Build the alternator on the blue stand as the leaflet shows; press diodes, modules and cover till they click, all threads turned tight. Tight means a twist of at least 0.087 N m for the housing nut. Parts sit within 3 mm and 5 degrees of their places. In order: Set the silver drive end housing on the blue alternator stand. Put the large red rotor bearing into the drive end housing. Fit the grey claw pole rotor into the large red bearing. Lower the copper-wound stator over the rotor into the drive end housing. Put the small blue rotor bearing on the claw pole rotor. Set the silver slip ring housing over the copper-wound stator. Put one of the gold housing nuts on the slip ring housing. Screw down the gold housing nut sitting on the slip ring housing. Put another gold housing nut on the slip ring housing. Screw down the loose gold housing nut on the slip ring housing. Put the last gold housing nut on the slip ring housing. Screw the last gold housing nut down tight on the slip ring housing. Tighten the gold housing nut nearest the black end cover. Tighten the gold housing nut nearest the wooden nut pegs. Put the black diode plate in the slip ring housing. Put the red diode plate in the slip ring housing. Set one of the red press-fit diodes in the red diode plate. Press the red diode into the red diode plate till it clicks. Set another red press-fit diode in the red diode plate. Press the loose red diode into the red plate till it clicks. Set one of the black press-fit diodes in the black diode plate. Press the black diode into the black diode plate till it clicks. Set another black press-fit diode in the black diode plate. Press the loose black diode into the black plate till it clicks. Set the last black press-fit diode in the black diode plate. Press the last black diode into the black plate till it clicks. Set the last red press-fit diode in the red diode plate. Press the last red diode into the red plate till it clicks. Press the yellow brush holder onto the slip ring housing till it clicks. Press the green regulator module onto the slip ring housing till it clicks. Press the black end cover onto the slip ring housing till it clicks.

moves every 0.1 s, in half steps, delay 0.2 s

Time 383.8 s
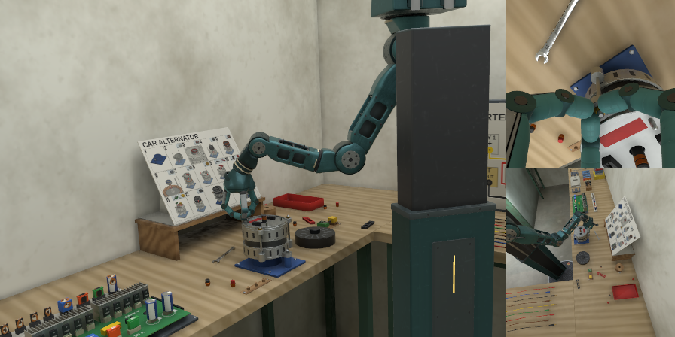C510 R486602620499600499596500472006t500494634i514508636m491505636e568558614

Rt500514486i476486475m524486475
Rt500512490i482490484m522488482
R508506498501504498500t500509493i487492488m517490487
R508506500501528498500t500505496i491495493m513493492
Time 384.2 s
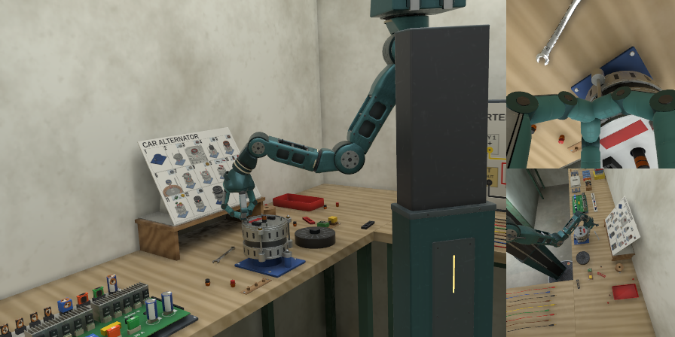C510 R486602621499600500596501471000t500497633i509505634m492505634e568558614

R509506502499554498500t500502498i496498496m508495495
R511506501499566498500t500497501i501501500m503498500
R510506499501570498500i503502501m501499501
R510506499502570499500t500497501
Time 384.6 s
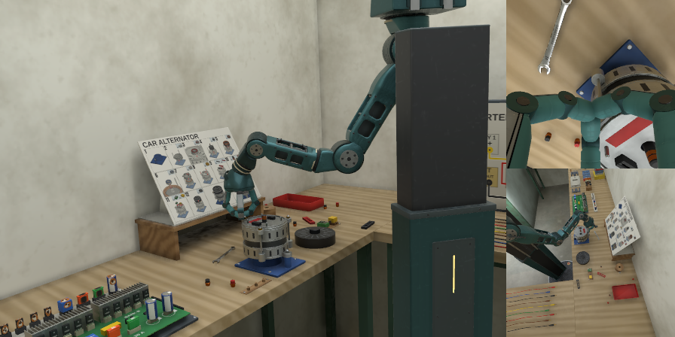C510 R486602621500600499582500443000t500496634i509505634m492505634e566557612

R510506497500570500500
R510506497499570498500m501499499
R509506495501564498500
R507504494502540499500i502501502
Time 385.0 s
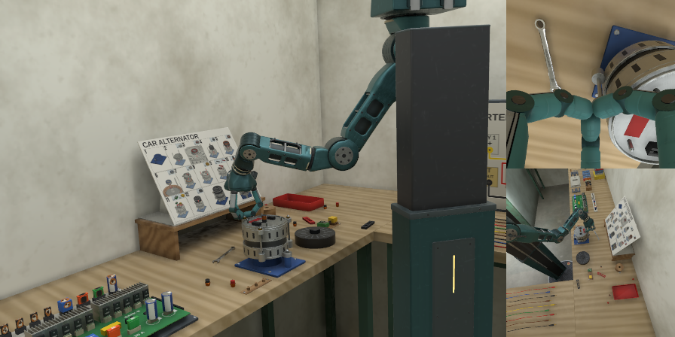C510 R487602622499600499544499410002t500493635i509505633m491505636e560553610

R504504493502516499500i502501502m502499499
Rt500501500
hold
R502502493i502501502
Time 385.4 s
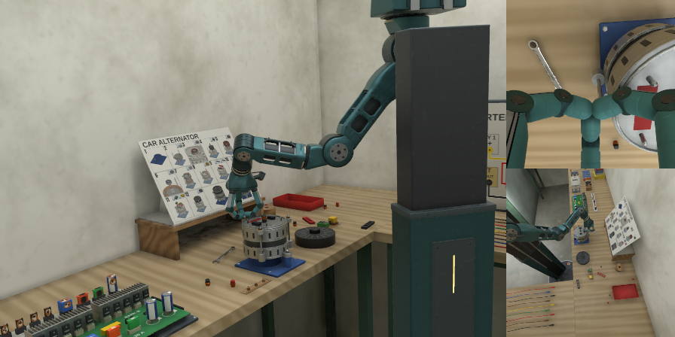C510 R488603623500600500527500404002t500493635i509505633m491505635e558551610

R502498491t500498501i503502503m499500500
R502492491500496500500t500492501i505503503m496502500
R499488490500460500500t500489502i506503504m493504501
R499488488500424500500t500491501i506503503
R502492491500406500500
R501498496500404500500
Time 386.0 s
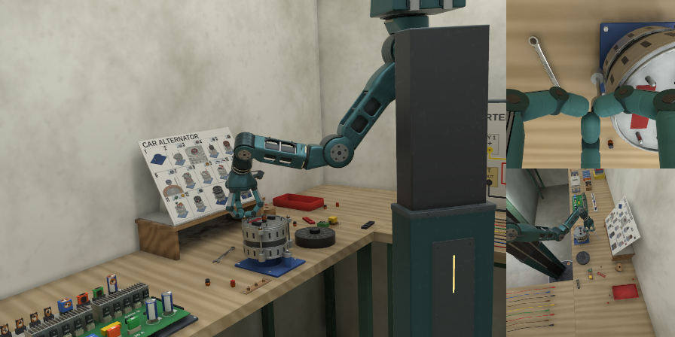C510 R487601621500600499547499412014t500485636i513508636m487507636e562554610

R500504500501412502500
R499508502501428502500
R501512502500458500500m501500500
R502512499t500501500
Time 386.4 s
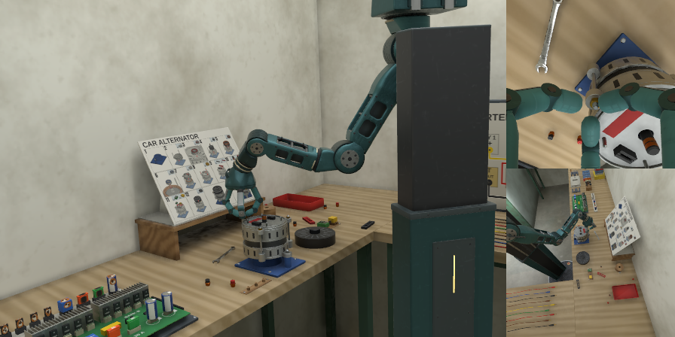C510 R487601620500600500592500460019t500482636i515509637m484509637e568558613

R502510499500498500500
hold
R502508501
Rm498501502
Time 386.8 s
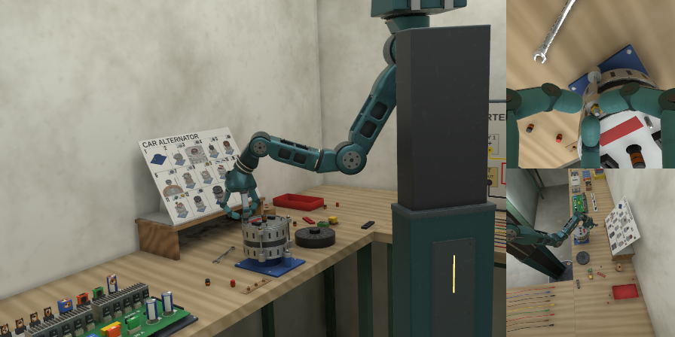C510 R487602620499600500596501472017t500483636i515509637m486508635e569558614

Rt500503500i497498500m500500502
Rt500505500i495497500m502499502
hold
Rt500505500i498499500m503498502
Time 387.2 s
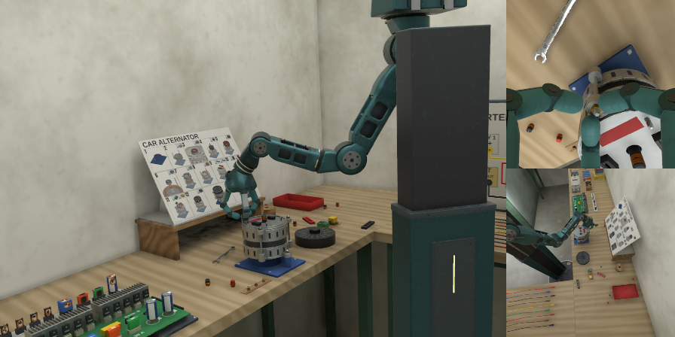C510 R487602620499600499596501472015t500484636i514508637m487508635e569558614

Rt500504500i500500499m499501501
R502508499t500504500i500500499
Rt500505500
Rt500505500
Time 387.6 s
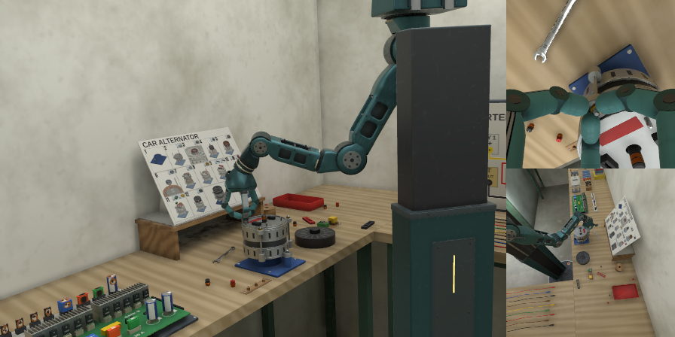C510 R487602620499600499596501472009t500490636i513507637m488507636e569558614

Rt500504496i492495494m506497496
Rt500510490i482490485m516491488
Rt500517482i473485472m525486475
Rt500518482i471483468m527485471
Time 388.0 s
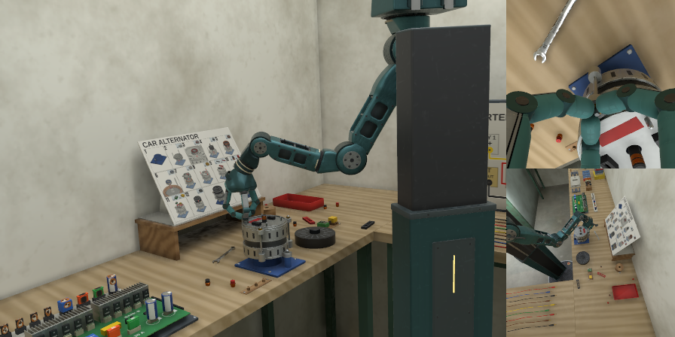C510 R487602620499600499596501472006t500495635i513507636m488507635e569558614

R502506501501506498500
R502506501501528498500
R502506501502554499500
R502506501502566499500
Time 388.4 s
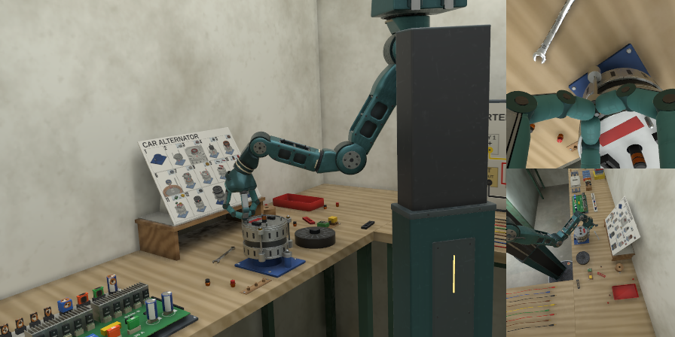C510 R487602620500600499593500464005t500495635i512507637m488507635e568558613

R502506501502570499500
R502506501500572500500
R504506499500572500500
R503506497501572498500t500517483m529483468
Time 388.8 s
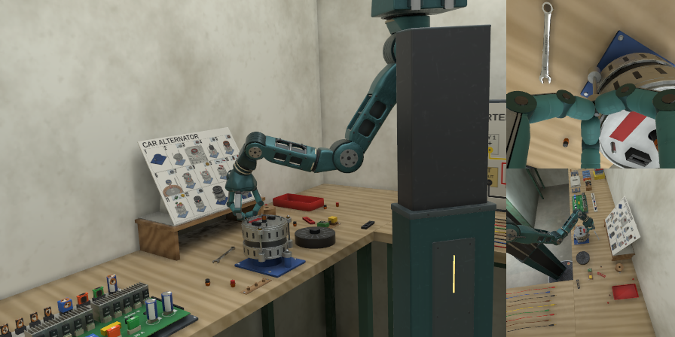C510 R488602621499600500566500425006t500495635i512507637m487507636e564556611

R503508497501566498500
R502508493501542502500t500515485i472484467m529483467
R502508491501518502500t500512487i472484468m529483469
Rm529483468
